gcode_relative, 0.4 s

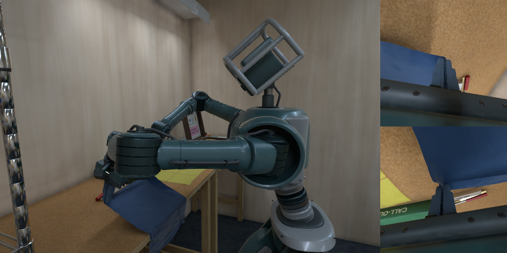R 506 -71 95, 33 -6 -94, 18 98 0, 2. L 549 165 91, 32 -6 -95, 93 -17 33, 2. Base. Camera 101 801 434, 24 -96 -14, -97 -24 -2

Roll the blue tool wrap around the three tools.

T1 G91 G1 X60.1 Y-11.5 Z-48.1 A-1.1 B-4.3 C0.1 S3.3
T2 G91 G1 X58.8 Y-10.3 Z-47.9 A-0.6 B-4.5 C0.1 S5.3
